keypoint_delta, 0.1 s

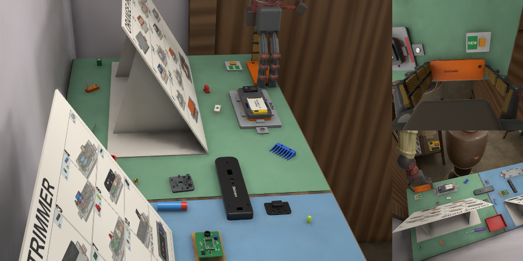R 171 610 1241, 0 100 0, -11 0 99, 121. Base. Camera 1418, 1 53 85, 100 -2 0

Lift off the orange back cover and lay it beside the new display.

R499502500503498489501500509 B500500500
